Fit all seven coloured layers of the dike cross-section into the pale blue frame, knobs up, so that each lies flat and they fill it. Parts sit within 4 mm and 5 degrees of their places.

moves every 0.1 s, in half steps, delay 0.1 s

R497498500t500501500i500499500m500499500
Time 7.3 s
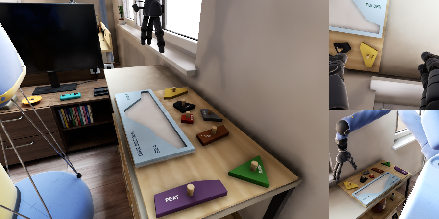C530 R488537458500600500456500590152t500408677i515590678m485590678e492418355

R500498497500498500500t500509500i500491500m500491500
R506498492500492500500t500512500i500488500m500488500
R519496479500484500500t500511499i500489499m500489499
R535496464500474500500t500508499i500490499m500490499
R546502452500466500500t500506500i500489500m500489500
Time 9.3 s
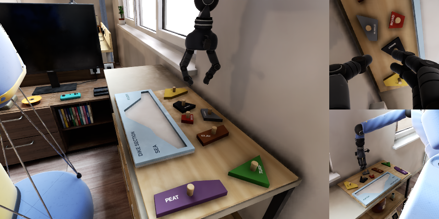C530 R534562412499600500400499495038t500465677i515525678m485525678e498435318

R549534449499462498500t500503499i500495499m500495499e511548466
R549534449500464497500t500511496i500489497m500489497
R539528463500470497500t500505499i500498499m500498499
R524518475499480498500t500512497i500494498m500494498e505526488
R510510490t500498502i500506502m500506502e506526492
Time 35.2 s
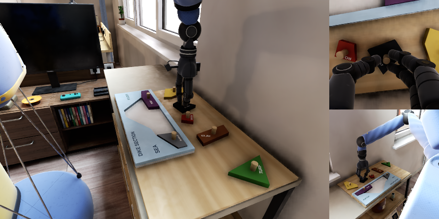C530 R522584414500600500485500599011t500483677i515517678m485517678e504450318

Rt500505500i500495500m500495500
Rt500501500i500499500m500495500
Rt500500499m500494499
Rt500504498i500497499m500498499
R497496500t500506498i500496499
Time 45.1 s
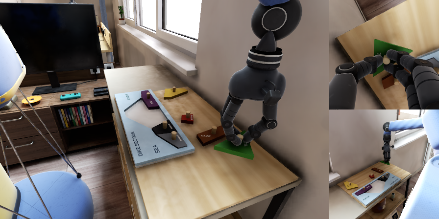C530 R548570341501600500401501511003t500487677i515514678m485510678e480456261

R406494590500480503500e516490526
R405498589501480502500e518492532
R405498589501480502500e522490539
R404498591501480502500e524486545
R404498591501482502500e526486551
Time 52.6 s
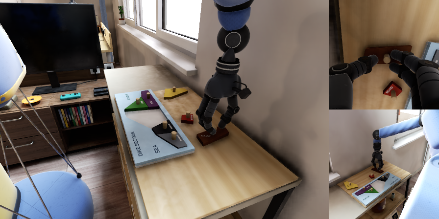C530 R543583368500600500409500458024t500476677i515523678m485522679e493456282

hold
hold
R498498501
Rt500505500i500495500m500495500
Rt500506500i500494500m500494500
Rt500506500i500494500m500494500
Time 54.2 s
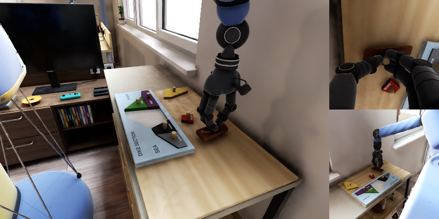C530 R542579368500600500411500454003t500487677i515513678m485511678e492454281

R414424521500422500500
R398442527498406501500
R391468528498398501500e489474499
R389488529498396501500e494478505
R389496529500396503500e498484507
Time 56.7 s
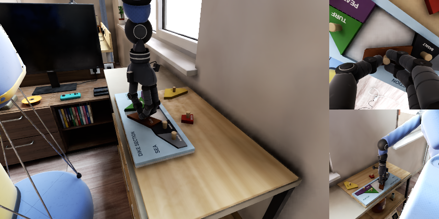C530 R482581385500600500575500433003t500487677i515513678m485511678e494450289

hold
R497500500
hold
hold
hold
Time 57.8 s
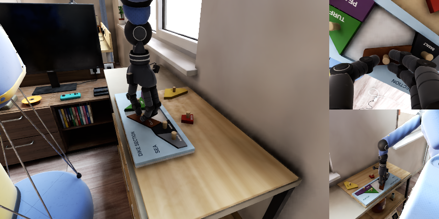C530 R482582384500600500575500433020t500478676i515520678m485520678e494451288

hold
hold
R497488500
R497472500
R505454503499502498500
R521442506499504498500e487470490
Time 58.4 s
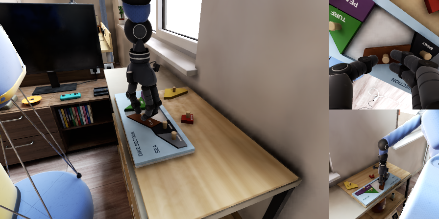C530 R482580384500600500575500434024t500476676i515522678m485523678e494450287

R550450513500508500500e488472492
R585472521500512500500
R612490527498516501500
R627496528500518500500e514506530
R620500526502518499500e514506533
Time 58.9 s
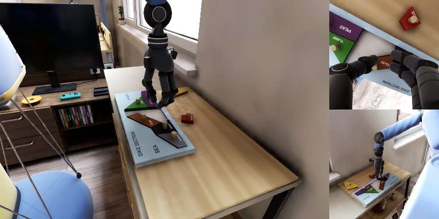C530 R499571388500600500569500427024t500476676i515522678m485523678e493445289

R600504521500514497500
R568512517500510497500
R533518509
R510516502500502497500
R500506500
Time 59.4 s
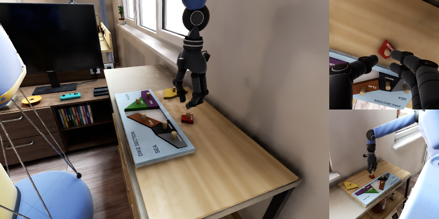C530 R522574392499600500560501420024t500476676i515522678m485523678e496447296

R496500501
hold
hold
R497512500
R499526498
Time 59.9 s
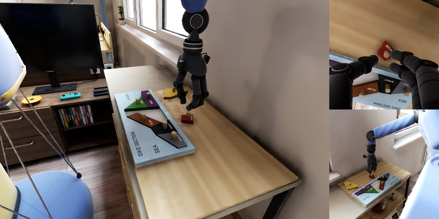C530 R522575392500600500560500420024t500476676i515522678m485523678e497447296

R499534498
R497530500
R497524500
R497514500
R497506503
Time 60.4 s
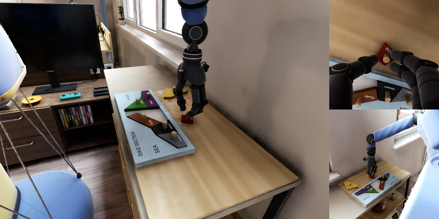C530 R523583392500600500560500420024t500476676i515522678m485523678e498452297

hold
hold
R497496500
hold
hold
Rt500505500i500494500m500495500
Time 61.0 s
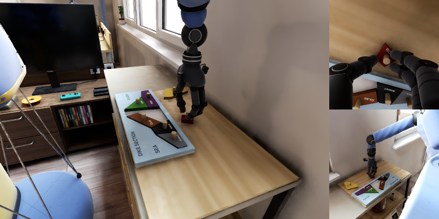C530 R522584392500600500560500420024t500476676i515522678m485523678e498453297

R498496501
Rt500505500i500494500m500495500
R497494500t500505500i500494500m500495500
Rt500505500i500494500m500495500e500496503
Rt500505500i500494500m500495500
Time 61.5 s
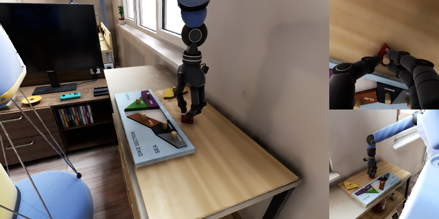C530 R522584392500600500560500420010t500483676i515515679m485516678e498452297

Rt500505500i500494499m500495500
Rt500499500i500499499m500495500
Rt500502499i500497499m500498499
hold
R497490503t500505498
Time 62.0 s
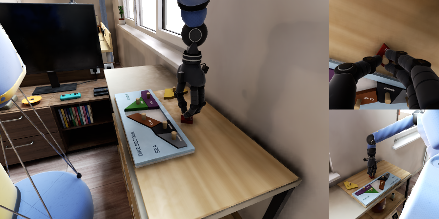C530 R522584392500600500560500420004t500485677i515511678m485512678e498451297

R496472501499504498500
R487450503499518498500t500504499
R470430504500540500500t500503499m500497499
R457432504500560500500
R447452505500574500500
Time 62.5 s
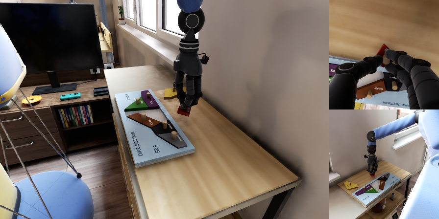C530 R519573392501600500543500410003t500487676i515510678m485513678e496448295

R443474506500580500500
R443488506498582501500
R444496507498584501500
R443498506500584500500
R441498507500584500500e503512497
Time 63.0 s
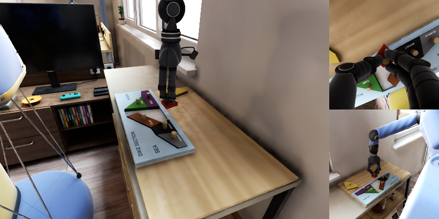C530 R504568394501600500471500404003t500487676i515510678m485513678e496449293

R440498505501584502500e501508502
R441498507501584502500e501504502
R443496506500584500500
R443496506500584500500
R441498507500582500500
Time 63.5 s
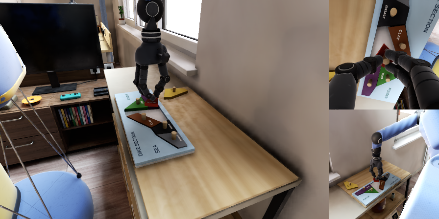C530 R489568395501600500413501451003t500487676i515510678m485513678e496450294

R443500506501582502500e503504510
R443500506500584503500
R444502504501582502500e503500513
R447520505500574500500e508502519
R458534506500560500500e511510522
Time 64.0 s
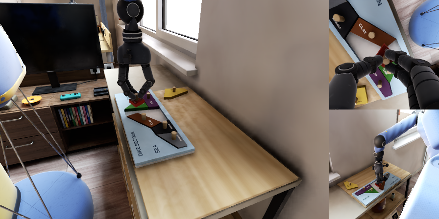C530 R475569397501600500403501524003t500487676i515510678m485513678e498450298

R474538503498536501500e511520517
R488530502501516502500
R496516501
hold
hold
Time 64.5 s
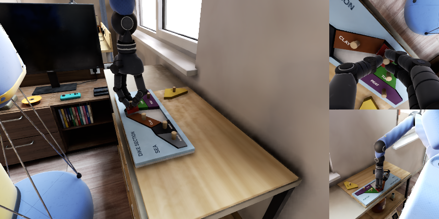C530 R471577397500600500411500546003t500487676i515510678m485513678e500453303

R496496501
R493498501500498500500
R490498498500496500500
R492500499
R496502501
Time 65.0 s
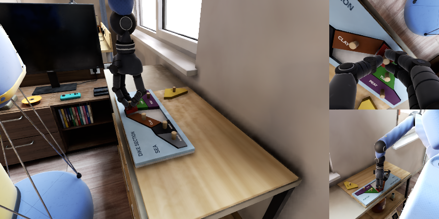C530 R470577397500600500410500544003t500487676i515510678m485513678e500453302

R498506501
R497508500
R497506500
hold
R497504503
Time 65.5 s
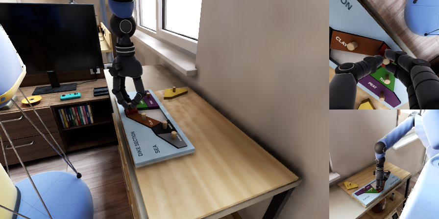C530 R470579397500600500410500544003t500487676i515510678m485513678e501455303

R496508501
R496508498
R497506497
R497504497
R497502500
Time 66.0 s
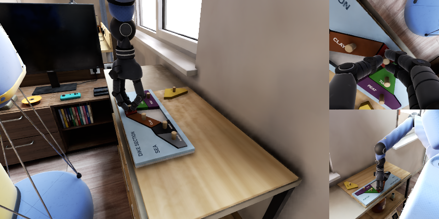C530 R469581397500600500410500544002t500486676i515510678m485513678e501456303

R497502500
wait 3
Rt500501500i500499500m500499500
Rt500499500i500499500m500499500
Rt500498500i500502500m500502500
Rt500497500i500503500m500503500
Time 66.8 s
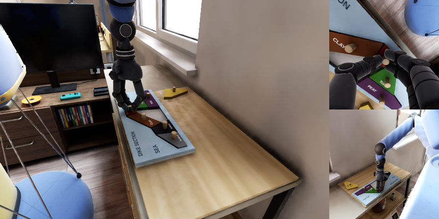C530 R469582397500600501410500544004t500485677i515509678m485513678e501457303

Rt500497500i500505500m500504500
Rt500493500i500511500m500508500
Rt500493500i500511500m500508500
Rm500505500
Ri500503500
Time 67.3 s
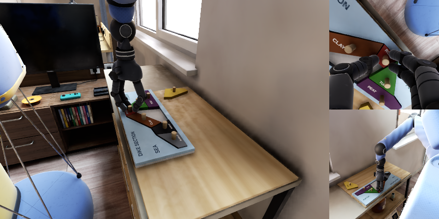C530 R469582396500600500410500544022t500477677i515521678m485521678e501457303

hold
R498488501
R498472501
R504454507e489468493
R511442520
R529450541
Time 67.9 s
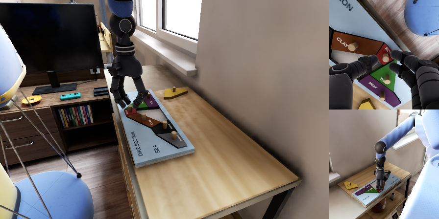C530 R470577397500600501410500544024t500476677i515523678m485522678e500453302

R553472568
R572490591e516496570
R581498602e516494585
R582498603499500498500
R582498603
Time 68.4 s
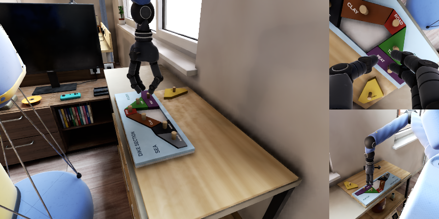C530 R485571415499600500410500544024t500476677i515523678m485522678e503448316

R582498603e511506586
R582498603e509504586
R576500596e506508583
R563506580e504514571
R544512554e504516549
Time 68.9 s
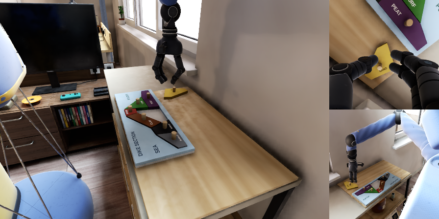C530 R508571441499600499410500544024t500476677i515522678m485522678e506449341

R522518526e505518525
R506516508e505518506
R498508501e503512500
Re500502497
hold
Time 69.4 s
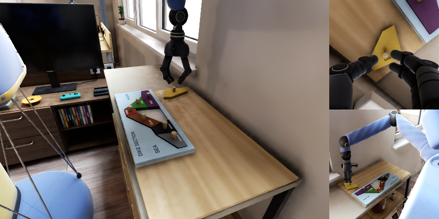C530 R514575448500600499410500544024t500476677i515523678m485522678e506451348

hold
R500512500
R502526499
R499534498
R497532500
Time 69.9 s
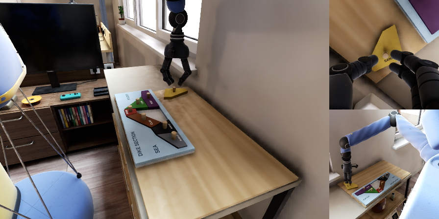C530 R514578448500600499410501544024t500476677i515523678m485522678e507453348

R497526500
R497516500
hold
hold
hold
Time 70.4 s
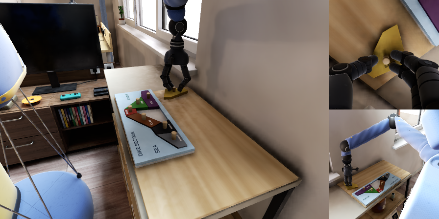C530 R514584448500600499410501544024t500476677i515523678m485522678e508457349

R498498501t500505500i500495500m500495500
hold
Rt500505500i500495500m500495500
Rt500505500i500494500m500495500
Rt500505500i500495500m500495500
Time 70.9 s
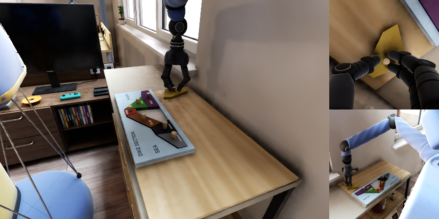C530 R515584448500600500410501544013t500481677i515517678m485517678e508457349

Rt500505500i500494500m500495500
Rt500505500i500499500m500495500
Rt500501500m500495500
Rm500494499
Rt500504498i500495498m500498499
Rt500505498m500500499
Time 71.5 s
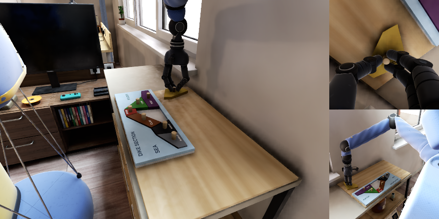C530 R515584448500600500410501544004t500486677i515514679m485510679e508457349

Rm500500499
R497486500501502502500i500496499m500499499
R496470498m500498499
R489448480500514500500
R478430454499532498500e493464444
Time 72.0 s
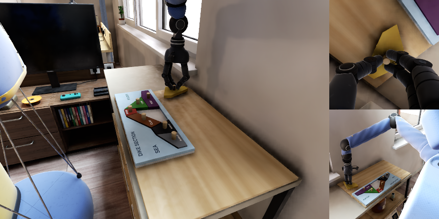C530 R514580447500600500411500545003t500487677i515513679m485511678e507456348

R465430423500552500500e485444422
R456450399500570500500e483452403
R450474386498580501500e487484389
R448490383498582501500e489512385
R448496383498582501500e485518381
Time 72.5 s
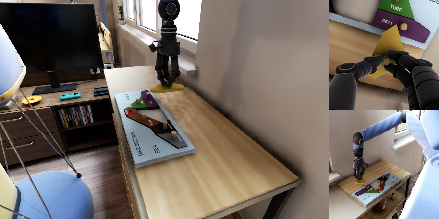C530 R504568424501600501449500586003t500487677i515513679m485511678e504446326

R448500383498582501500i500495498e479520380
R451508393498576501500
R458526411498564501500
R471538439497544503500
R485538469498522501500
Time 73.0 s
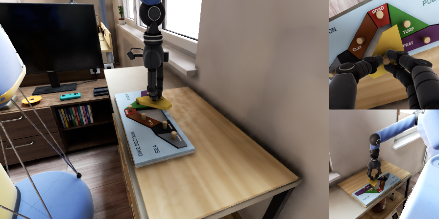C530 R491572397501600501512499599003t500487677i515513678m485511678e498452297

R492524491
R496508498498502501500
hold
hold
hold
R497500500
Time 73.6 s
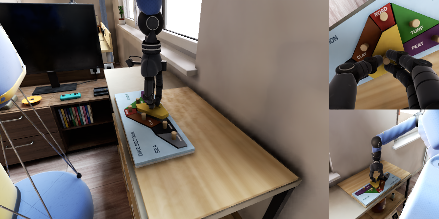C530 R490577394500600500519500598003t500487677i515513678m485511678e498456294

R496502501500502500500
R496506501
R496508501e500504497
R497510500
R497508500
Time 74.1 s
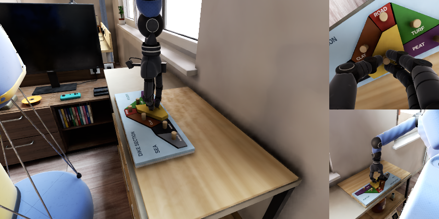C530 R490578394500600500520500598003t500487677i515513678m485511678e498457295

R498508501502500499500
R498508501
R498510501
R498508501
R498504501
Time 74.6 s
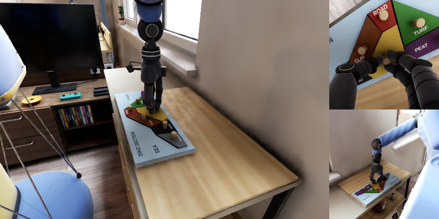C530 R490582394500600500520500598003t500487677i515513678m485511678e499458295

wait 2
Rt500503499i500498499m500499499
Rt500496500i500503500m500505500
Rt500490500i500510500m500511500
Rt500488500i500511500m500513501
Ri500509500
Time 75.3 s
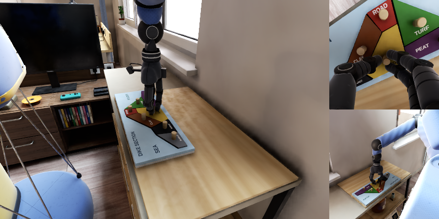C530 R490583394500600500520500598010t500483677i515516678m485515678e499459295

hold
hold
hold
R498488501
R498470501
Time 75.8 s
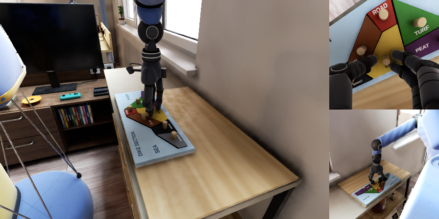C530 R490582394500600500520500598028t500474677i515525678m485524678e499459295

R496446501e490472490
R496426501e486460486
R487414500e483456486
R470412498e480454482
R446410498
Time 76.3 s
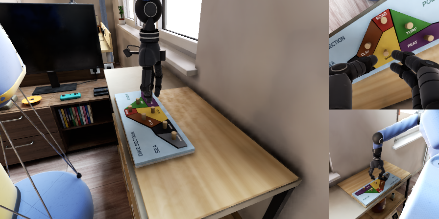C530 R489566394501600501520499598028t500474677i515525678m485524678e496451292

R422410497
R407418496
R404434496e484456506
R421458498e488462507
R445480499e489470506
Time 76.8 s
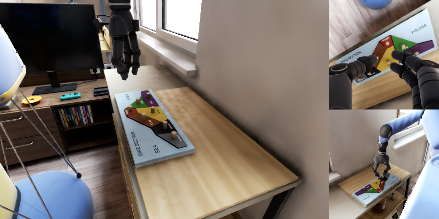C530 R468546393501600501520499598028t500474677i515525678m485524678e491437291

R470496498e493484501
R487500500
R496498501
hold
hold
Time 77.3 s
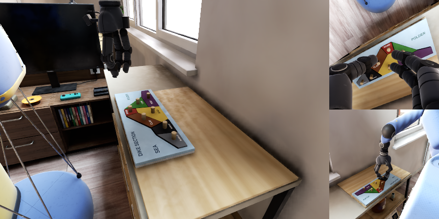C530 R463545393500600500520500598028t500474677i515525678m485524678e490432293

hold
hold
hold
hold
hold
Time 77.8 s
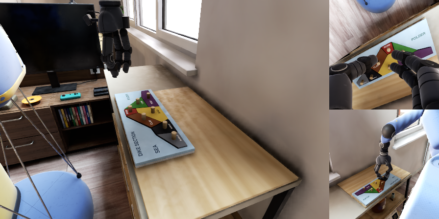C530 R463545393500600500520500598028t500474677i515525678m485524678e490432293

hold
hold
